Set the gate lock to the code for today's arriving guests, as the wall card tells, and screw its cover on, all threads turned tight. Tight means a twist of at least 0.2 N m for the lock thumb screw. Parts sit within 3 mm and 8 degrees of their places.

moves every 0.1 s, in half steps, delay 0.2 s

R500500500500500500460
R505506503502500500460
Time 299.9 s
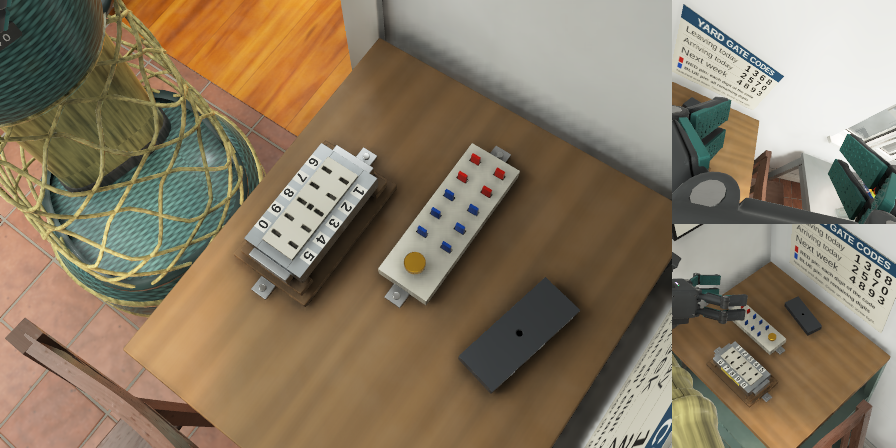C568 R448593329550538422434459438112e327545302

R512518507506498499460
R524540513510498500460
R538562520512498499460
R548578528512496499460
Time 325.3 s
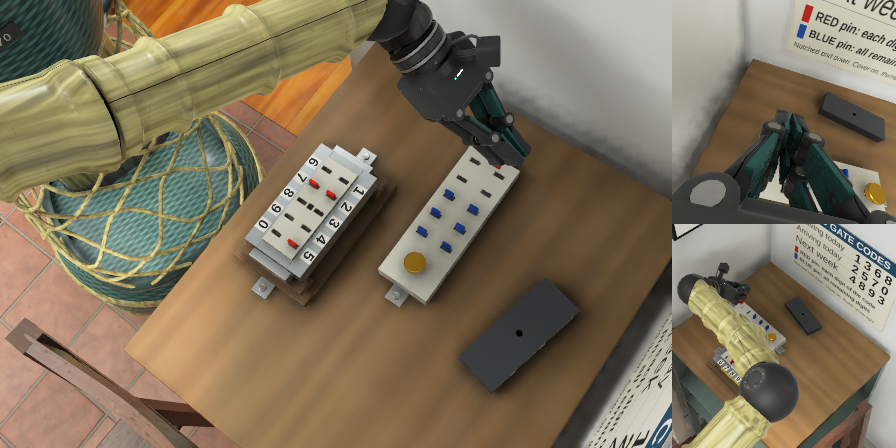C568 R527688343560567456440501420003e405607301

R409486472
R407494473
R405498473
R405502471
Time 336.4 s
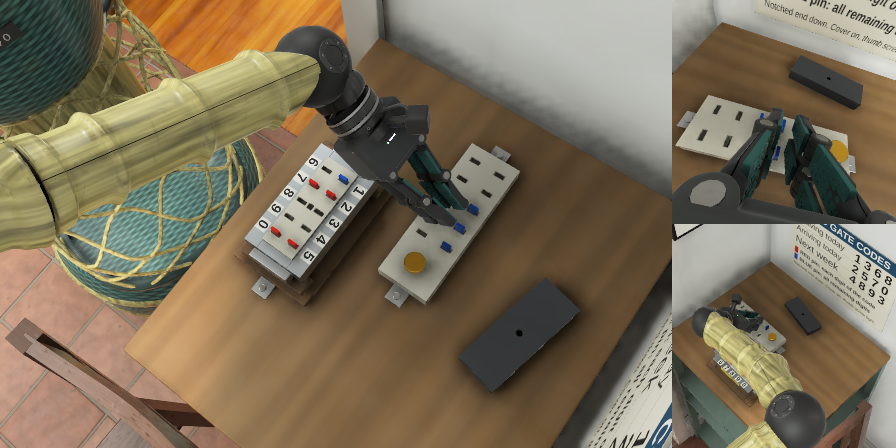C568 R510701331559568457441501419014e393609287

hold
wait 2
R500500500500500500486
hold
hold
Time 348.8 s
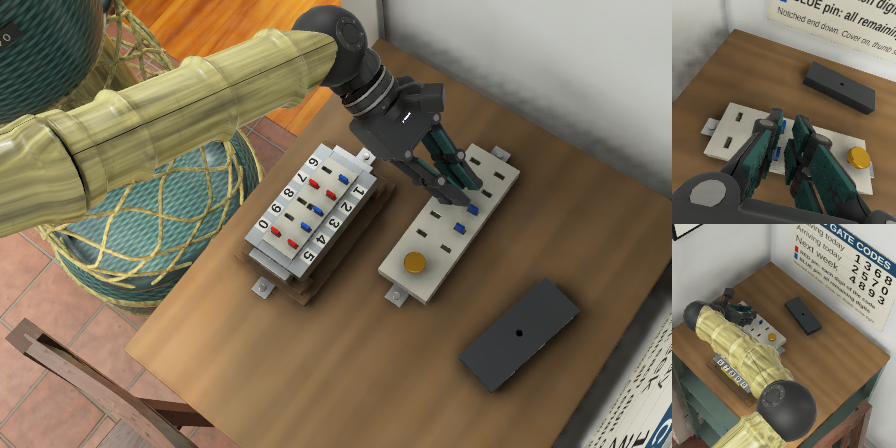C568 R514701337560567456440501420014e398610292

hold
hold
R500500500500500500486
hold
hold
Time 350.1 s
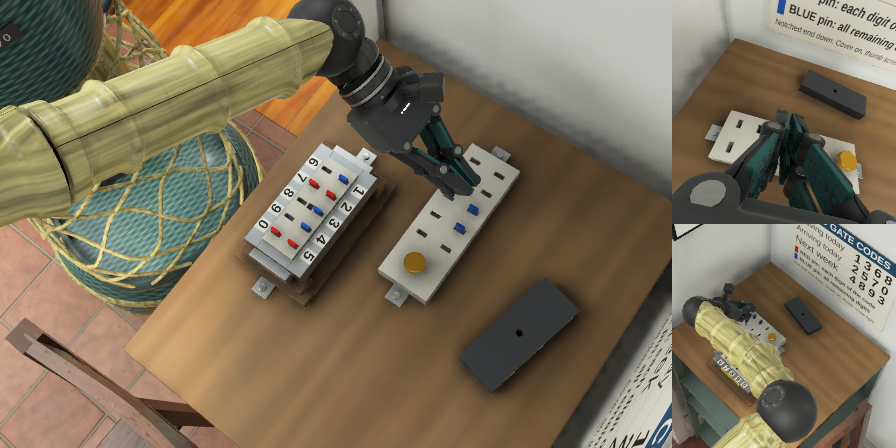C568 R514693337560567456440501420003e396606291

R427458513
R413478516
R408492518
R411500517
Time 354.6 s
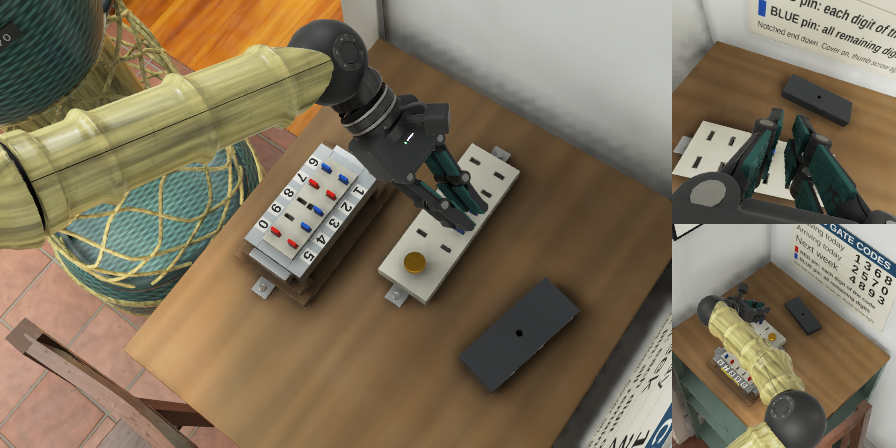C568 R516694326559567456440501420014e392606287

R500522500
R500514502
R500508502
hold
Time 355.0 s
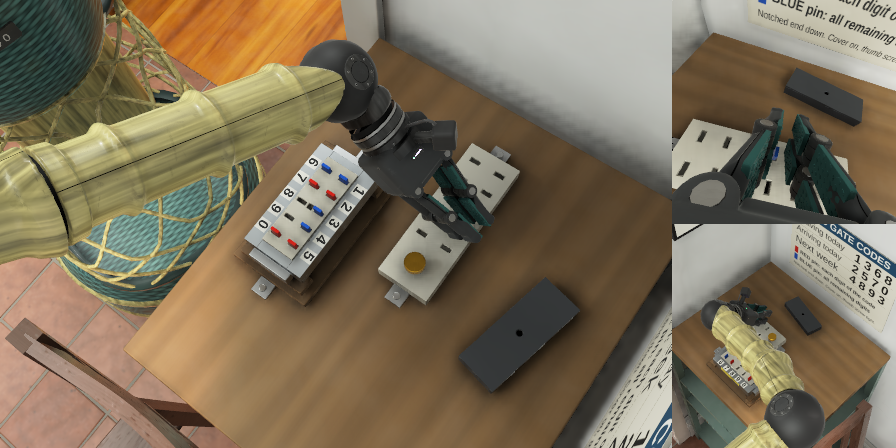C568 R517700326560567456440501420014e394610287

R498500500
hold
hold
R500500500500500500486
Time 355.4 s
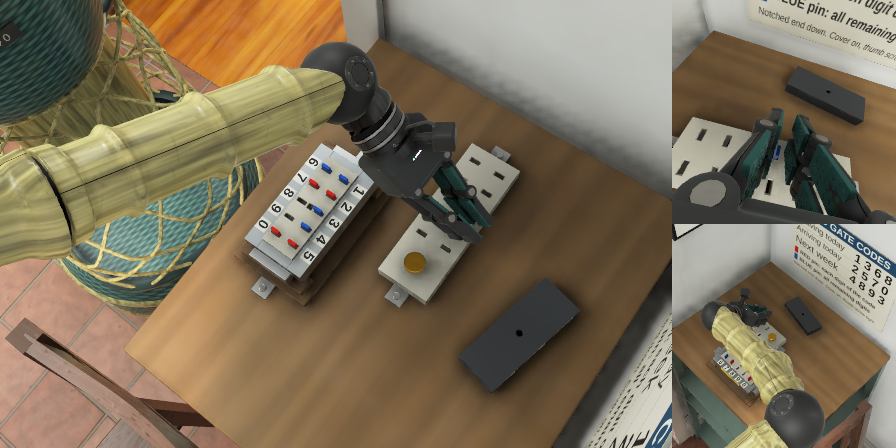C568 R517701326560567456440501420014e395611287

hold
hold
hold
R500498502
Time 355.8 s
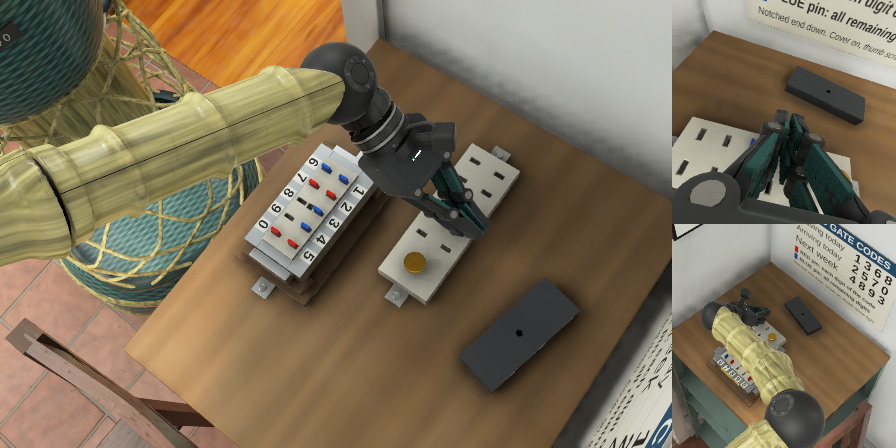C568 R517701326560567456440501420003e395611287

R500488500
R500476500
R500462500
R497450503
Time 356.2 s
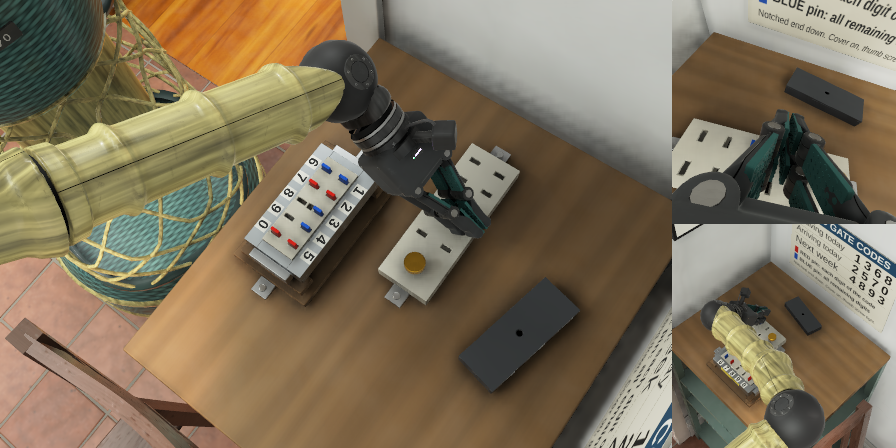C568 R517700326560567456440501420003e394611287

R482440504
R464440504
R438452508
R417470513
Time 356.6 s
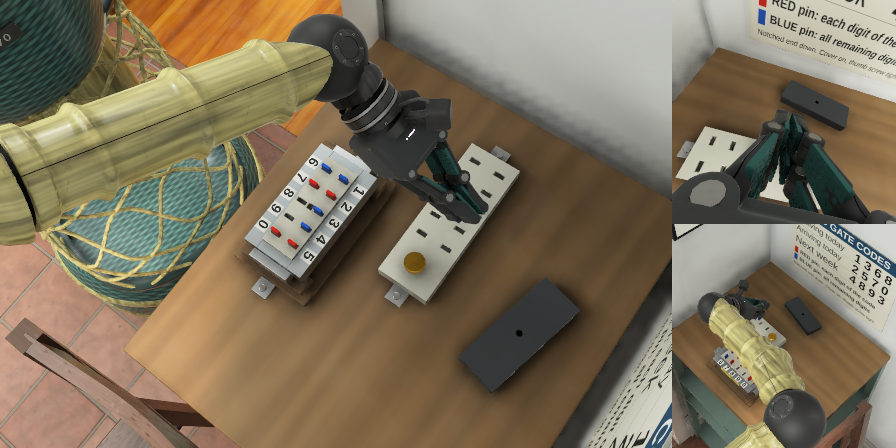C568 R514688326560567456440501420003e391604287

R409484515
R407494516
R405498516
R407500516
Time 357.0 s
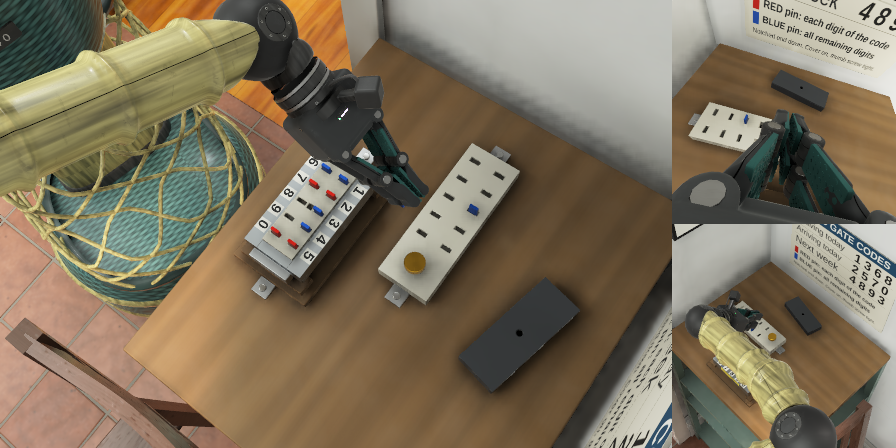C568 R496682329560567456441501420003e380596282

R413504514
R423508514
R441516512
R457520508
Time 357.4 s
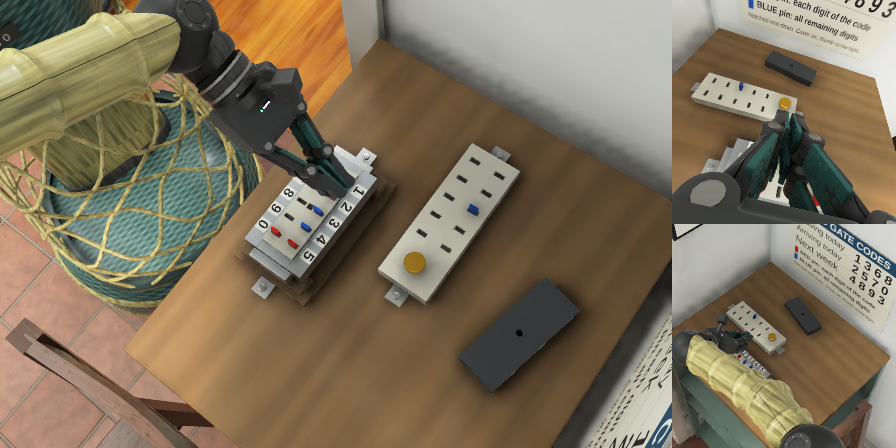C568 R476682333560567456441501420003e370592278

R476520504
R490518502
hold
hold
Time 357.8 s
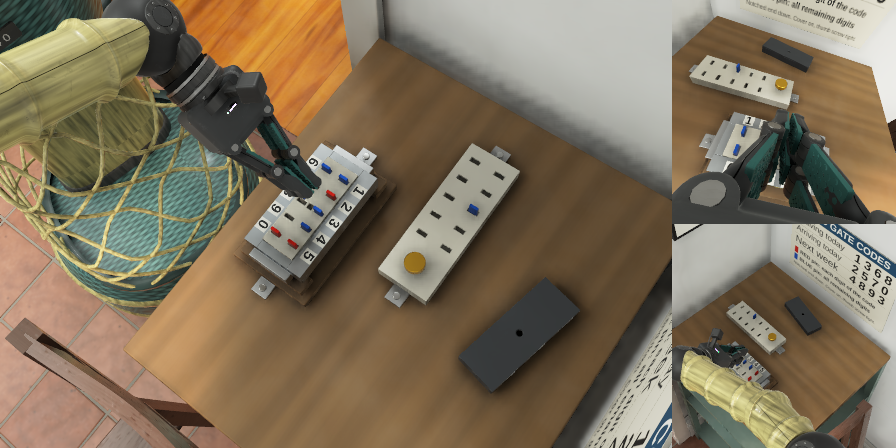C568 R468686334560567456440501420003e367592276

hold
R498504499
R500510498
R500514500
R500514500
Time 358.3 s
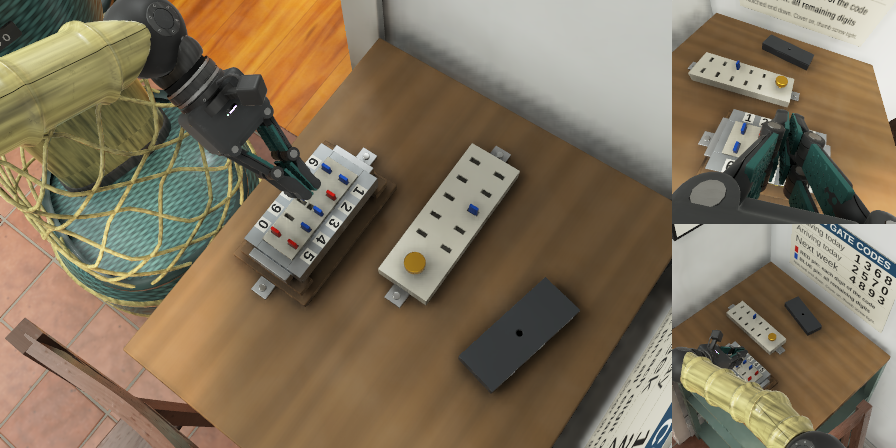C568 R468687334560567456440501420003e368593276

R500518500
R500522500
R500520500
R500514500
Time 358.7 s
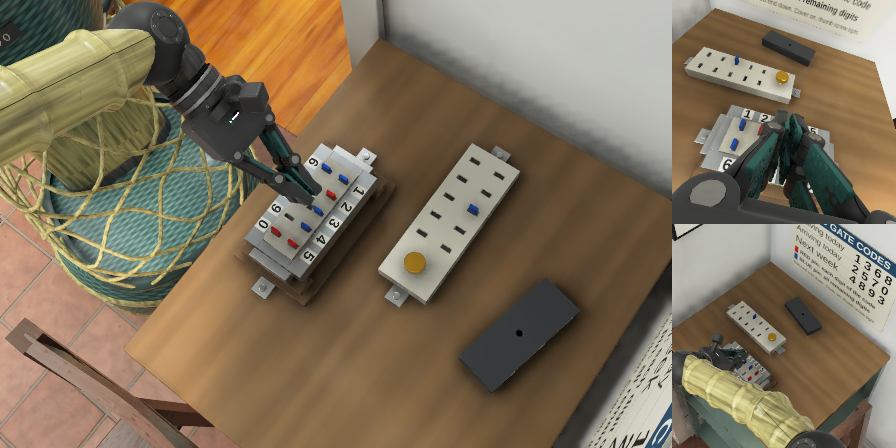C568 R468691334560567456440501420003e369595275

R500506500
R500502500
hold
hold
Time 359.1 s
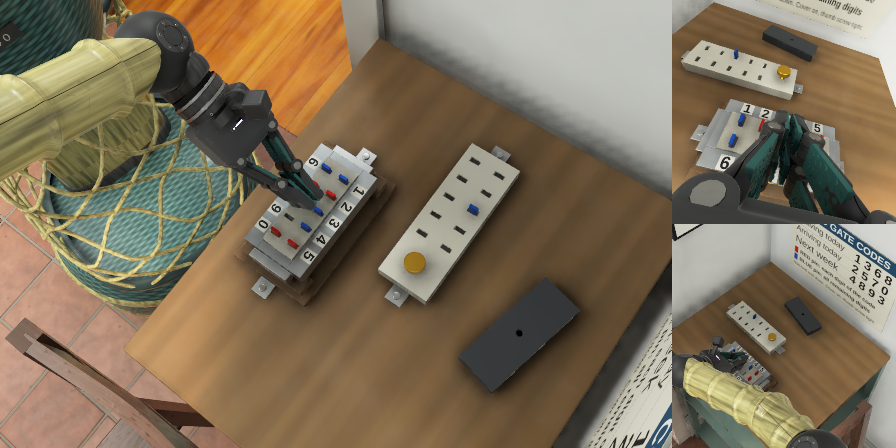C568 R468694334560567456440501420003e371597275

R500500500500500500510
R500500500500500500508
hold
hold
R500498502
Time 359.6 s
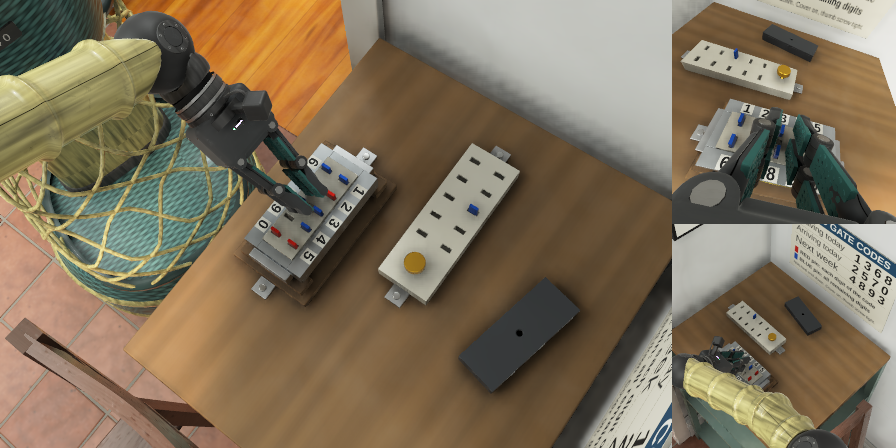C568 R468694334560567456440501420014e371597275

R500488502
R504478501
R526474498
R555478497
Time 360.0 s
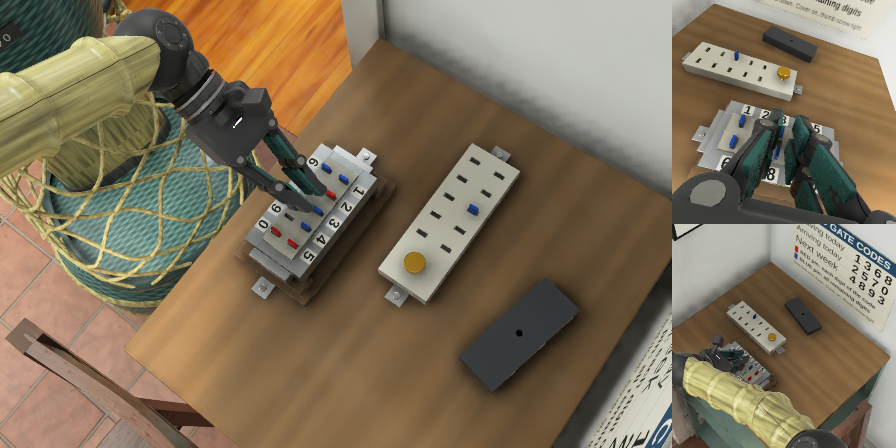C568 R468692334560567456440501420014e370597275

R584486499
R600492499
R606496496
R608498497
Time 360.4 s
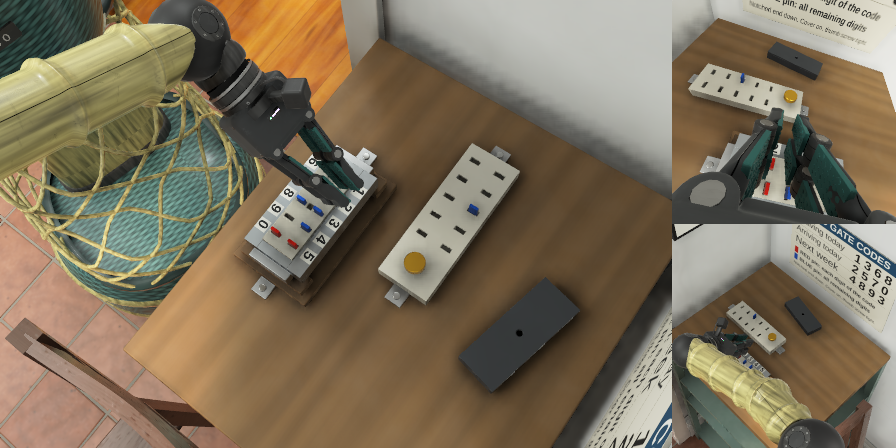C568 R482688333559567456440501420014e374595278

R606504498
R604510498
R594522496
R580534498
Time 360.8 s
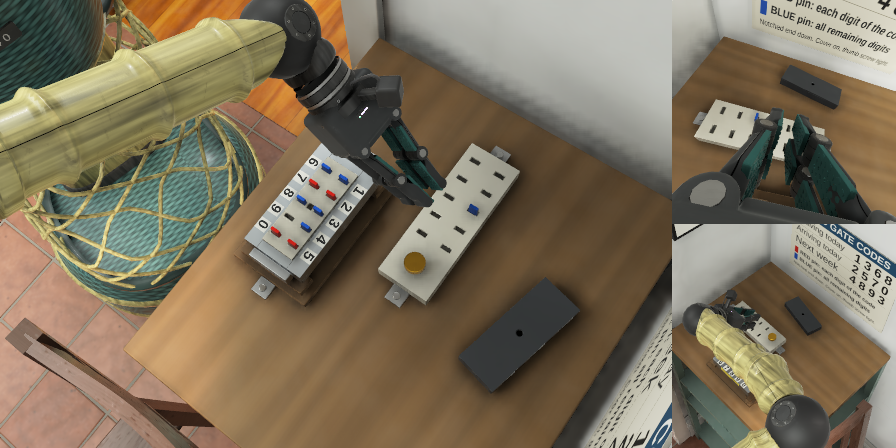C568 R506689332559568456440501420014e387600285

R551542498
R527544500
R508534500
R500524500
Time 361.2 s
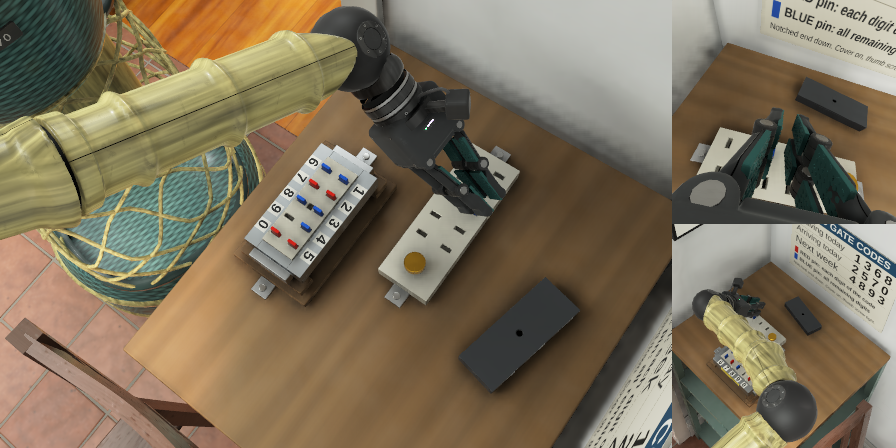C568 R521696332559568456440501420014e397609291

R498514500
R500508500
hold
hold
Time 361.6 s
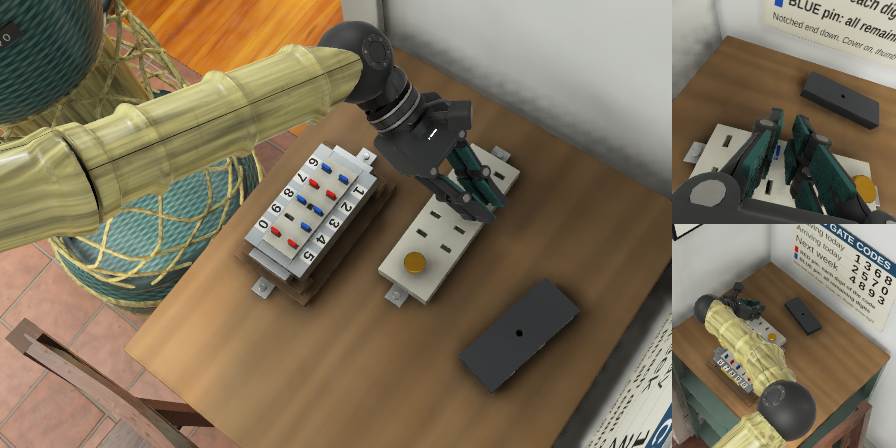C568 R521701332560567456440501420014e399612292

hold
R500500500498500500486
hold
hold
hold
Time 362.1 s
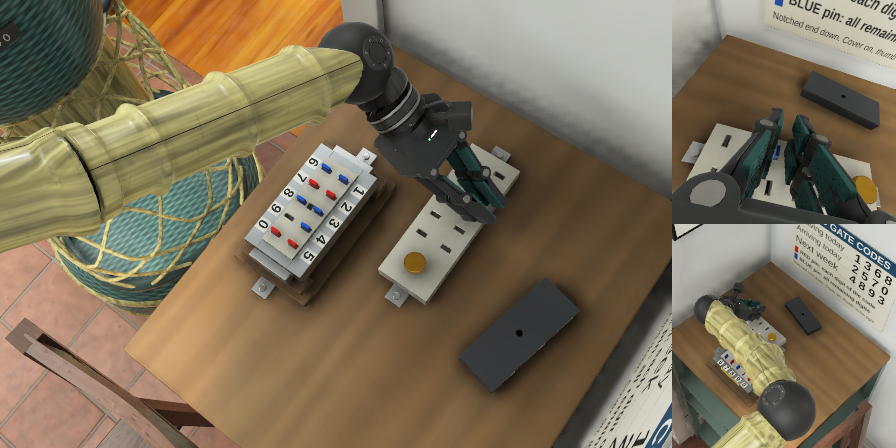C568 R521701332560567456440500420010e400613292

hold
hold
R500494502
R500484502
R498468500
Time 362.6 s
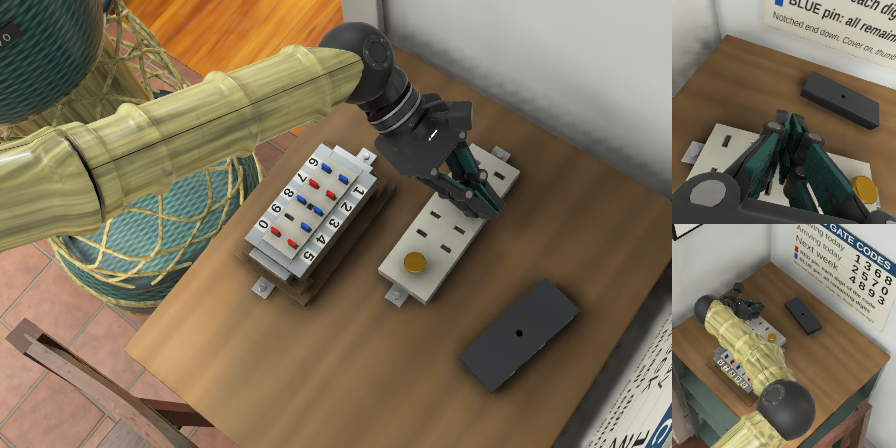C568 R521701332560567456440500420003e400613292

R498454500
R487444499e479460497
R469438499e465450490
R442442497
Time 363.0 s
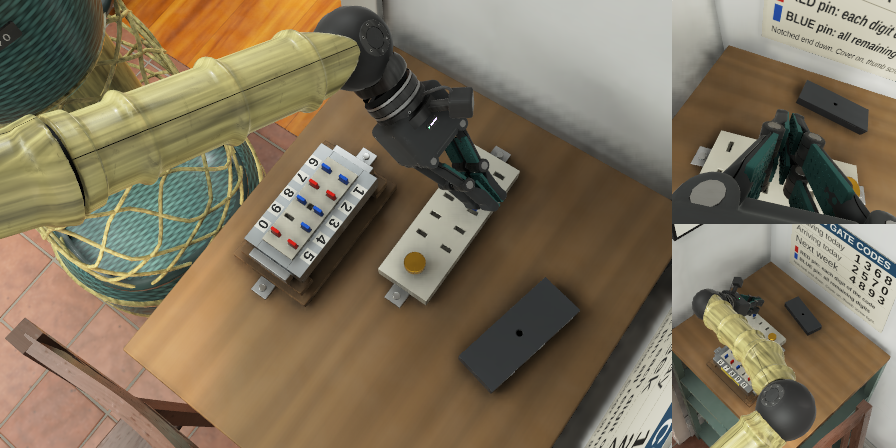C568 R521694332560567456440500420003e398609292

R415460495
R400480493
R396492494
R396498494
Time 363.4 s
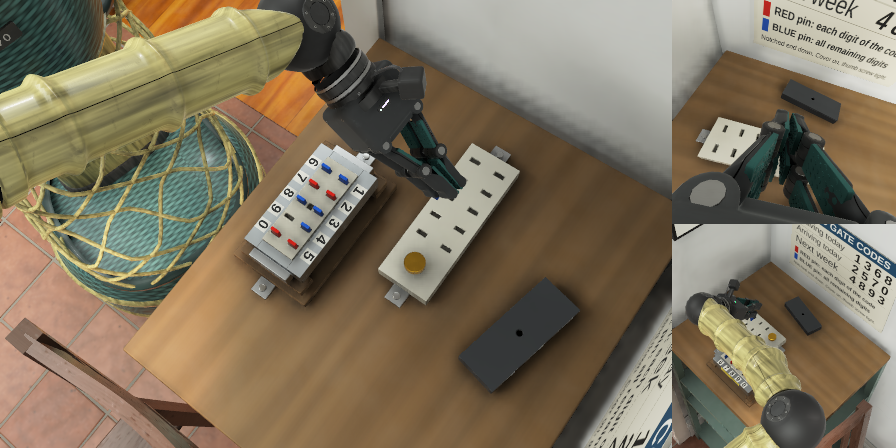C568 R506683331560566456440500420003e388598288

R394500494
R396504496
R402506494
R417510495
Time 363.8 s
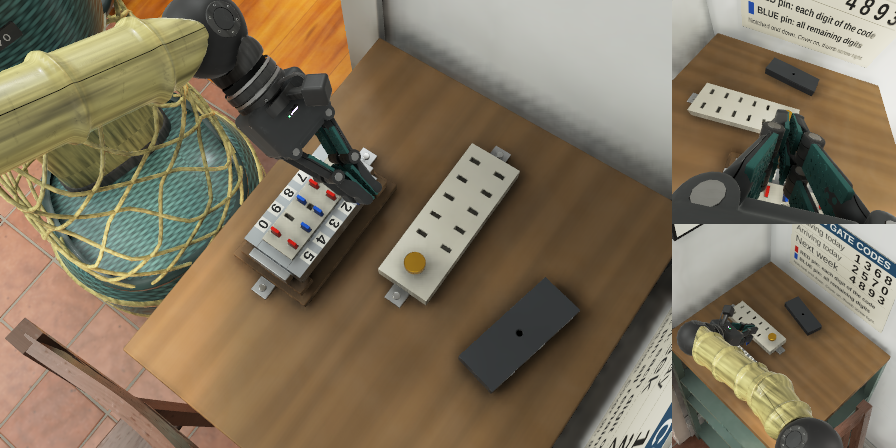C568 R483682330560566456441501420003e373593279

R434518497500500502500
R456522496
R477522499
R492514500
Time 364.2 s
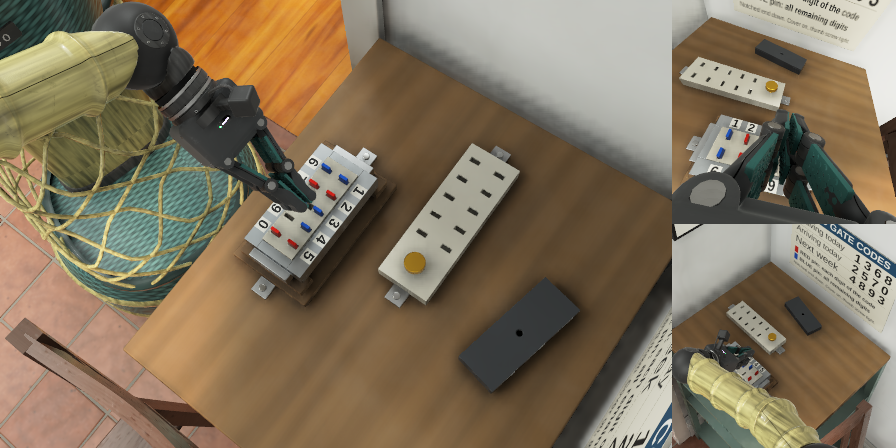C568 R466685329560567456441500419003e363591274

R498506500
R500502500
hold
hold
R500504502
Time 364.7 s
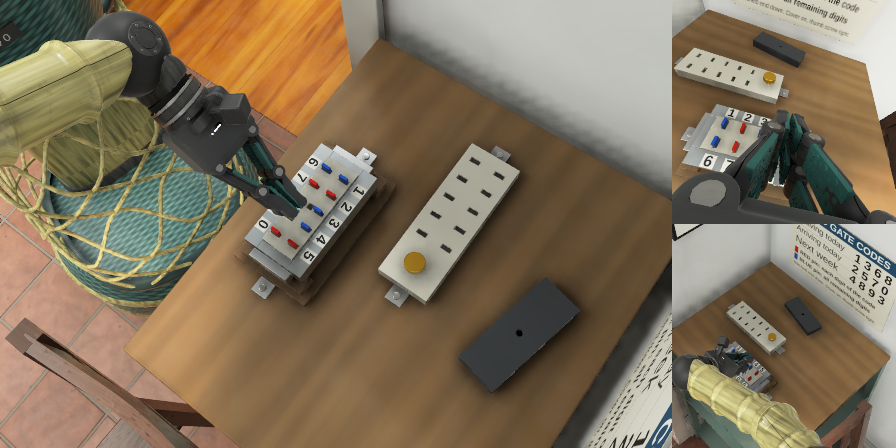C568 R464687329560567456440500420003e362592272

R500510502
R502514501
R502516500
R500520500
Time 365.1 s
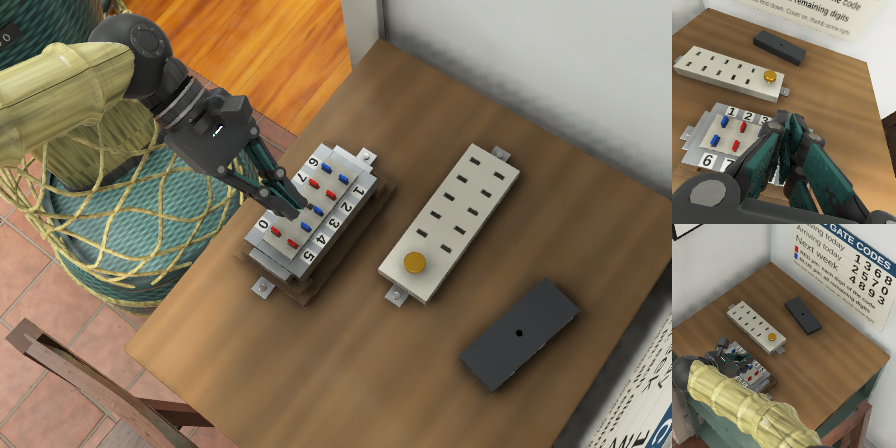C568 R464689329560567456440500420003e362593272

R500524502
R500520502
R500512500
R500506500
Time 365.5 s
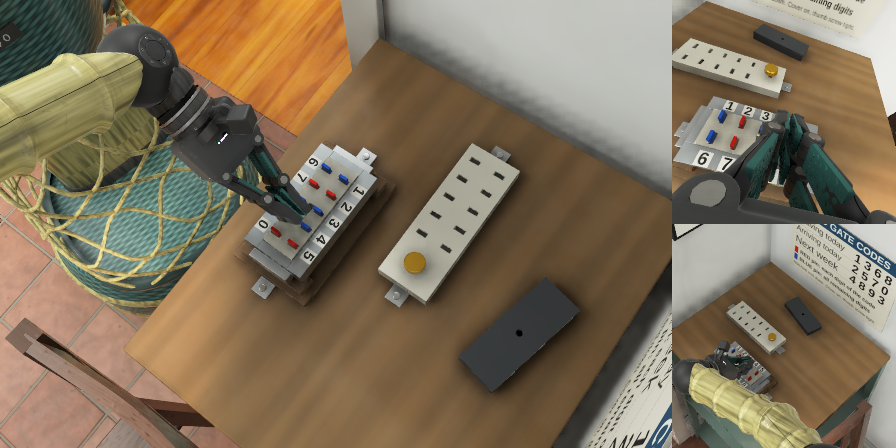C568 R464693329560567456440500420003e365596272

hold
hold
R500502502500500500510
R500502502500500500508
R500500500
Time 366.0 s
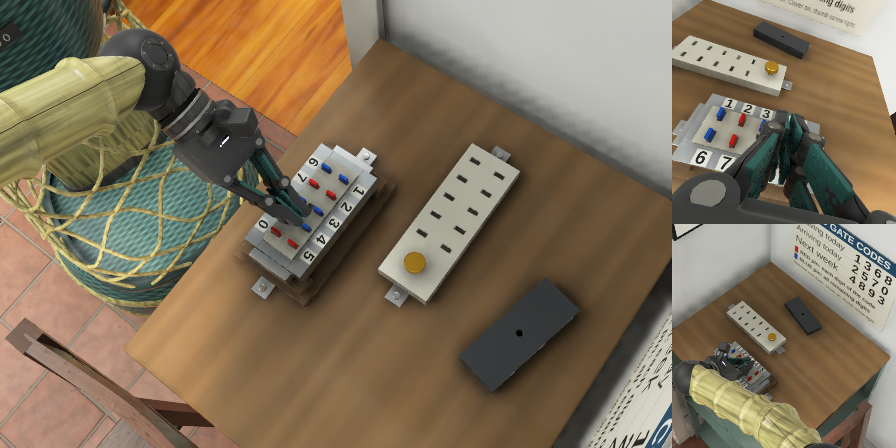C568 R464694329560567456440500420003e365597272

hold
R500492500
R500482502
R510472498500494502500
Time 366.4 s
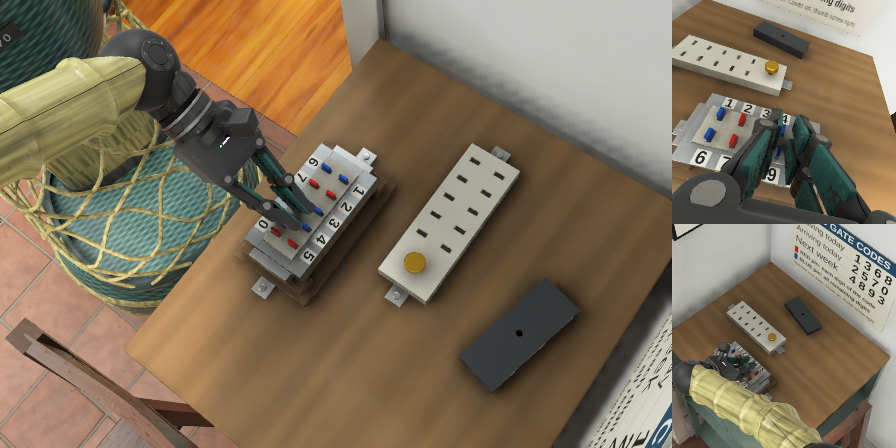C568 R464694329560567456440500420014e365597272

R526468490501484504500
R548470476499474506500
R570478465500466508500
R583488460500462508540
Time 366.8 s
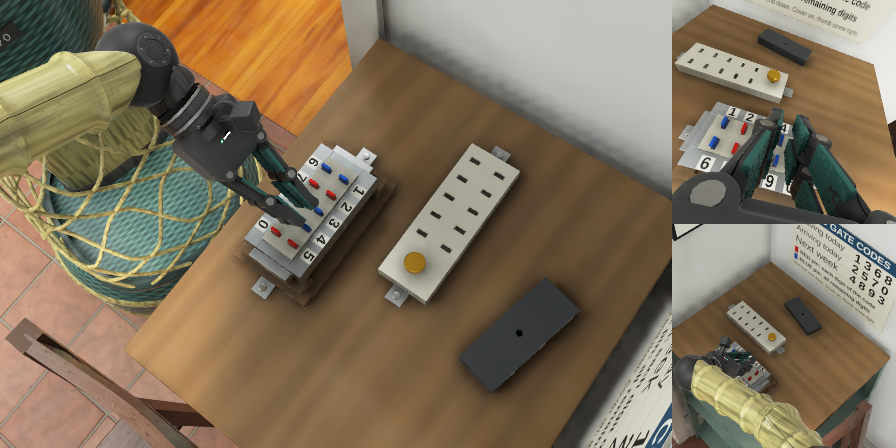C568 R467689328561568459445500416014e362594271

R587494459500462508540
R587498459502462508540
R587500459501462506540
R587500459499462506519
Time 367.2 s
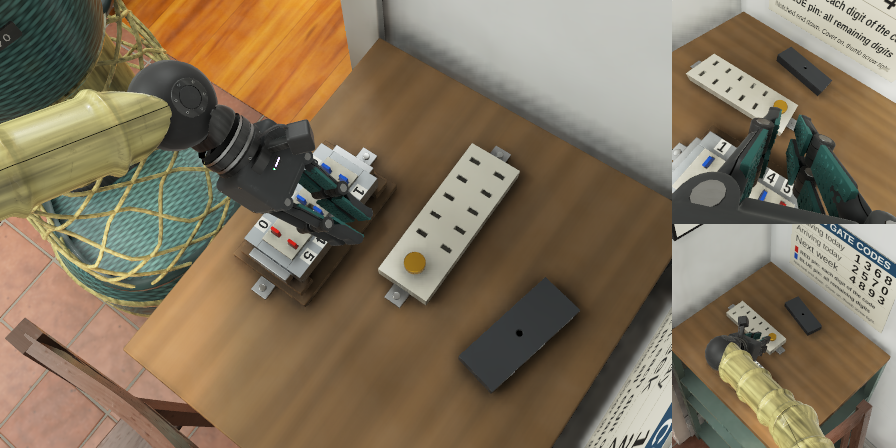C568 R484686320565572476469496405028e359594270

R583500460499464506500
R580498463499466506500e536514512
R574500464499468506500e535536502
R572502467501470506500
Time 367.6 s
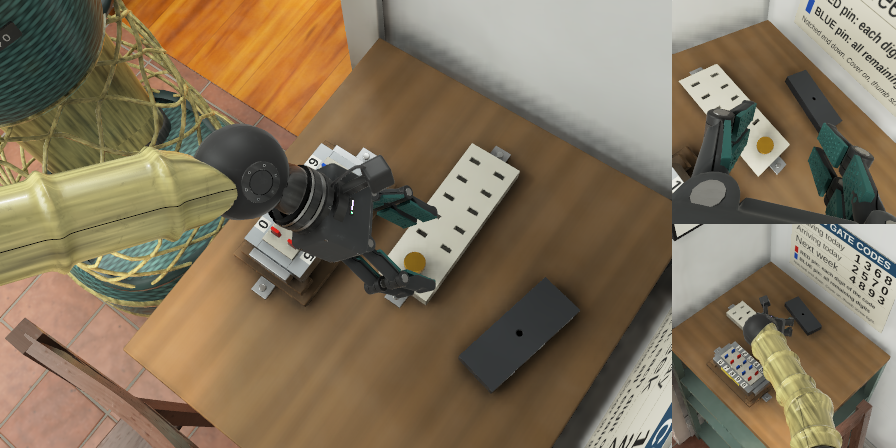C568 R503686311565576494497495400072e364595272

R574508464501468506500
R580516463499466506500
R576528466499464506500
R565538472499464506500
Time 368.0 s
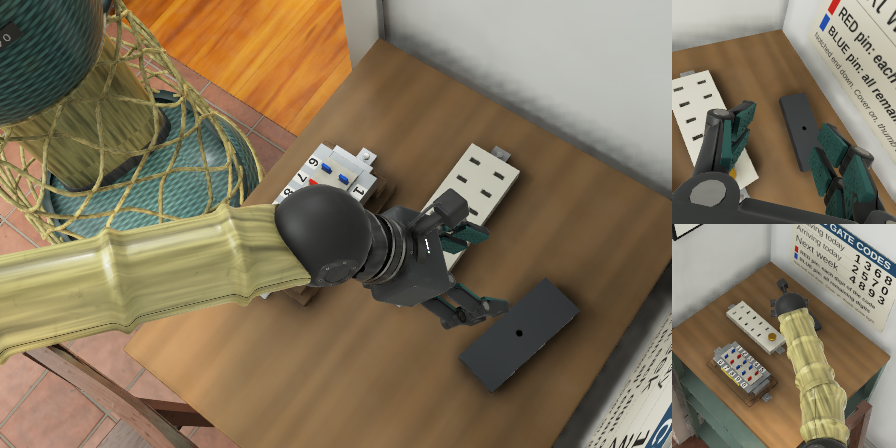C568 R519686303560579510521496402072e372609270

R545544481499464506500
R526544490499464506500
R512536497499466506500
R504524501499472504500
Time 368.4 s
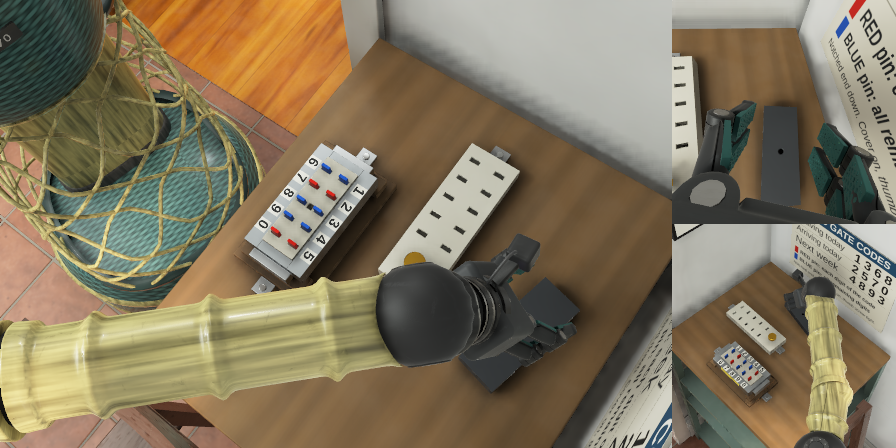C568 R533694297550583526548498412072e385633272

R500510502499482502500
hold
hold
R500500500
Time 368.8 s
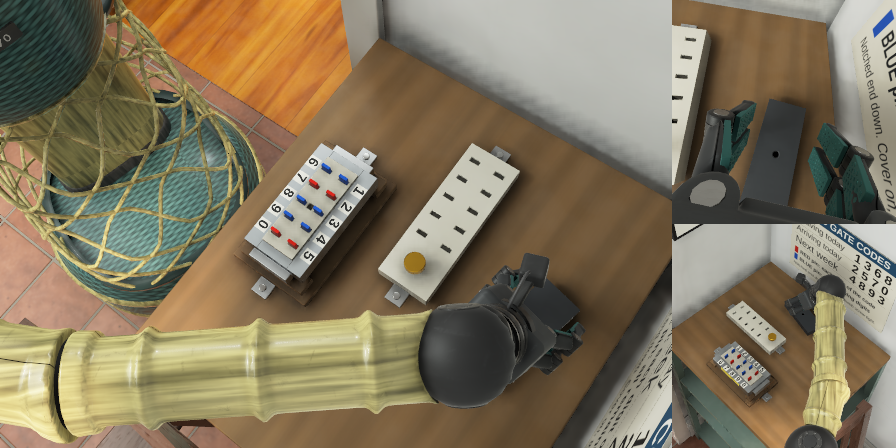C568 R535700296541584535565500424072e391642276

hold
R500506498
R500514498
R501524498
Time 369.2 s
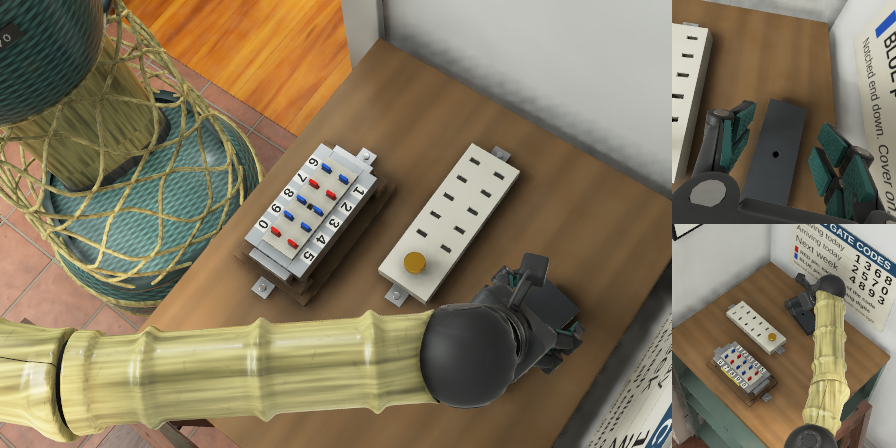C568 R535700296541584535565500424072e391642276

R500530500
R500528502
R500518502498500500500
R500508500
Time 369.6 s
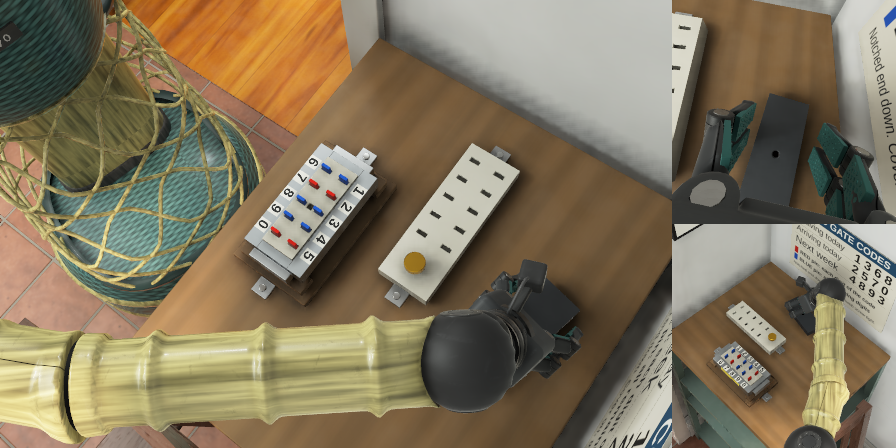C568 R535705296541584535565500424072e392645276

hold
R498500500500500500471
hold
hold
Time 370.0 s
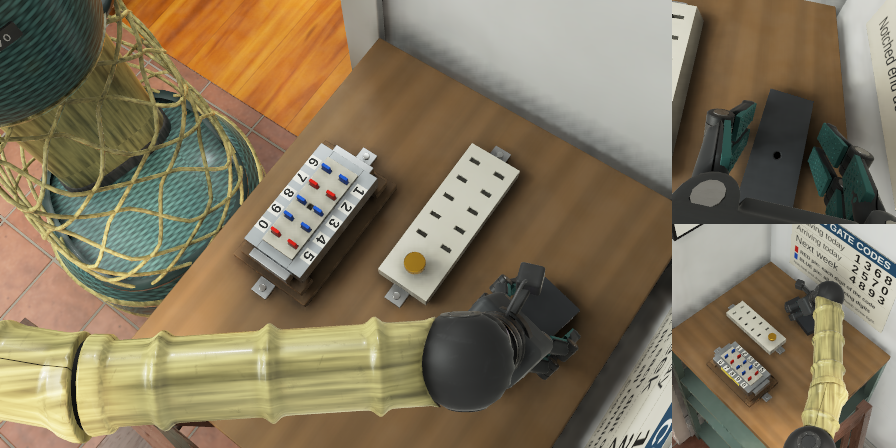C568 R535707296541585534565499424072e392646276

hold
hold
R500488500
R500476502
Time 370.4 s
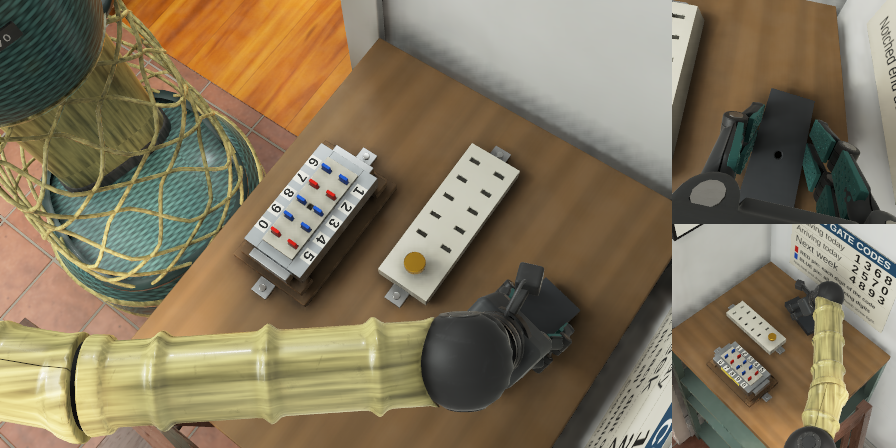C568 R535707296541585534565499424054e392646276

R500456502
R500438500
R482428510500498500500
R459430526500496500500
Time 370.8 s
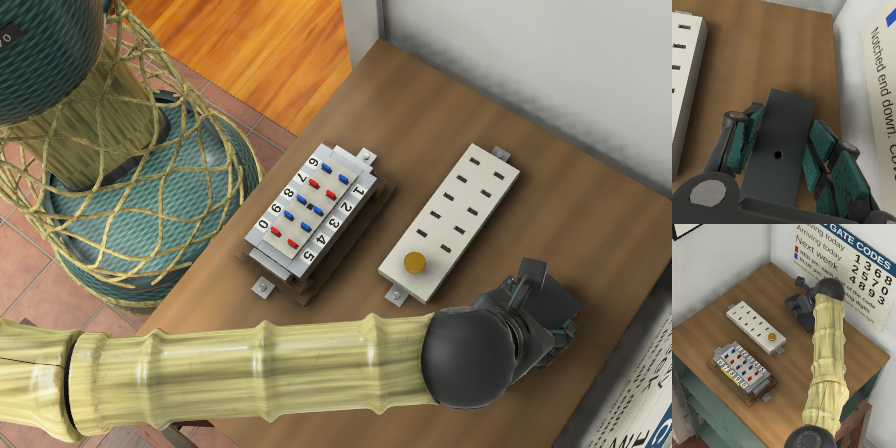C568 R535702296541585534565499424054e392643276

R433446540500494500500
R418468552502492501500e433458458
R411488558502490501500
R407496559502488501500
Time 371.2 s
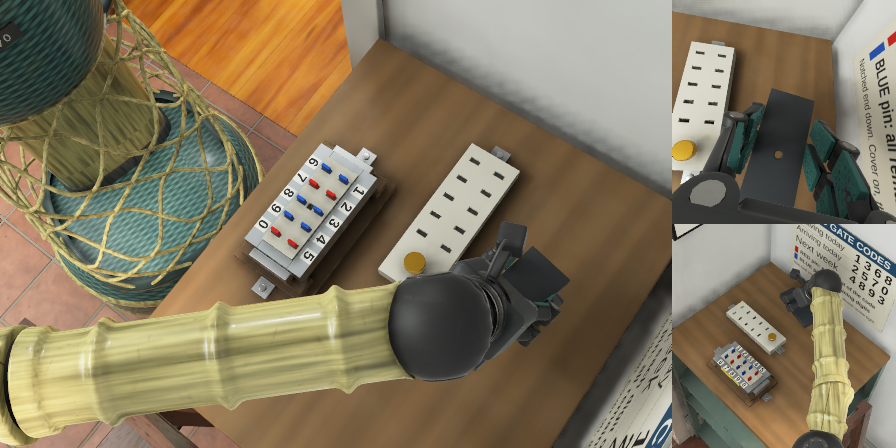C568 R526688301540585534567498426054e384634271

R407500559502490501500
R407502559500490502500
R406502561500490502500
R408500561502490501500
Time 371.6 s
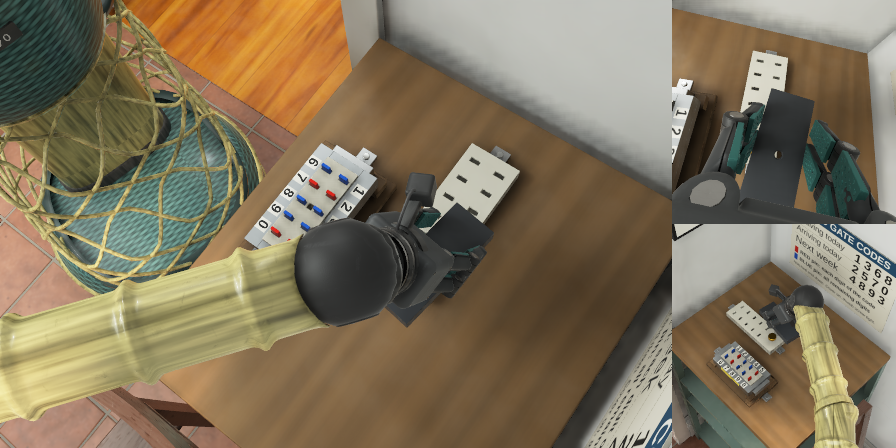C568 R507686314538584538572499430054e369627263

R411500558502490501500
R412504556500488502500
R425508548500490502500
R441512539500492502500
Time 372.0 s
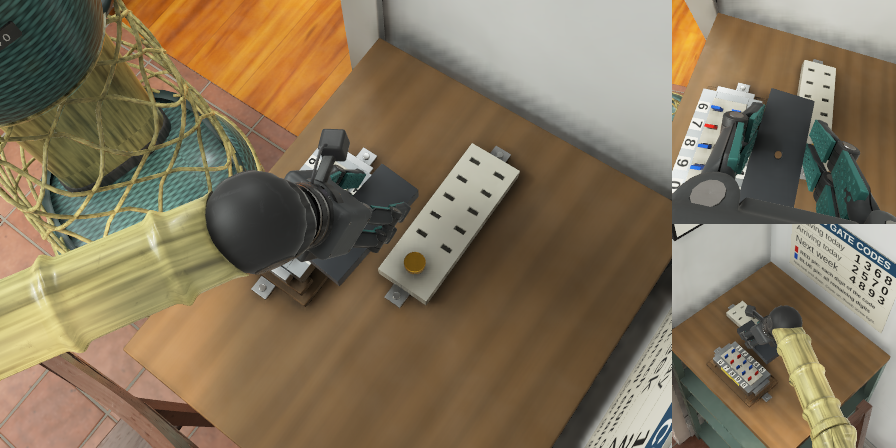C568 R486686327536584540576499435054e356624257

R463516525500492502500
R482518512
R493514506
R499506502
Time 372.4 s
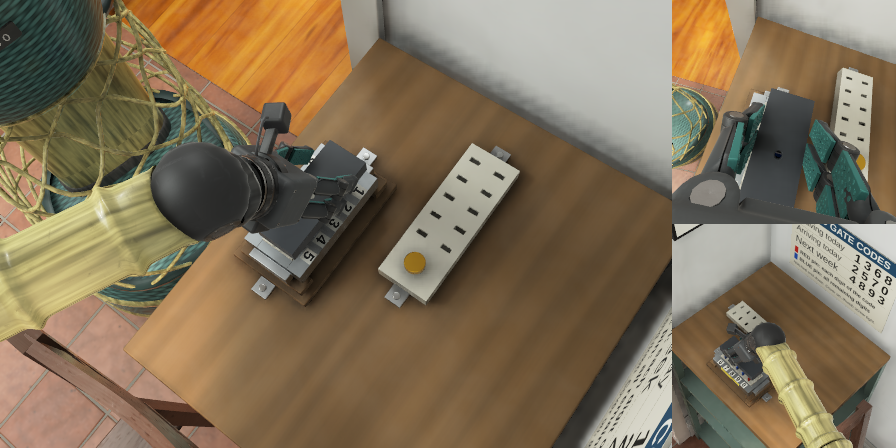C568 R473689335533585542580499440054e350623255

hold
hold
R498504500
R496508501
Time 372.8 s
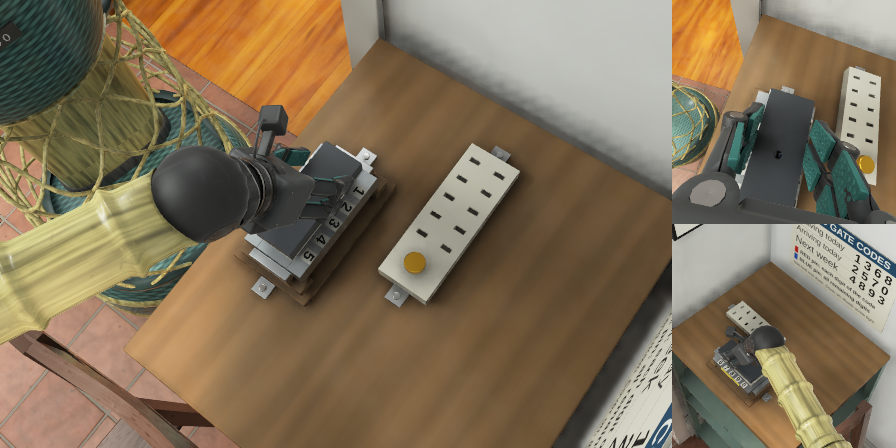C568 R473690336532585543580500441054e350624255

R496510501502500501500
R498512500
R500514500500500500500
R500512500
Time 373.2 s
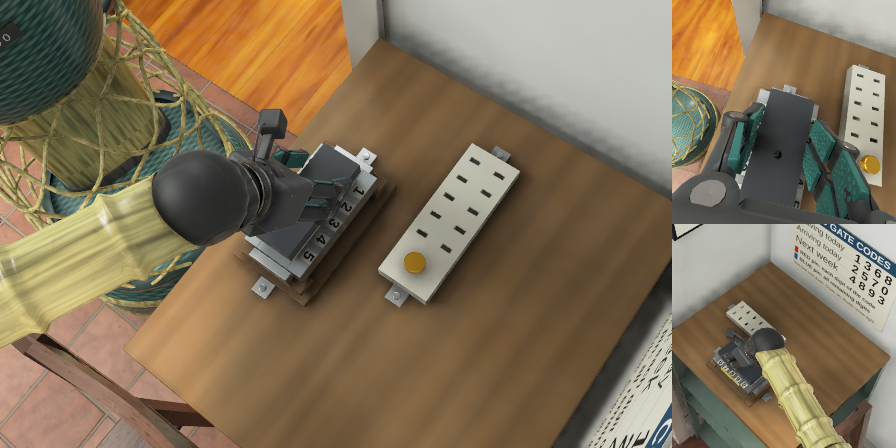C568 R472692336531584543580501441054e349625255

R500508502
R500506500
hold
hold
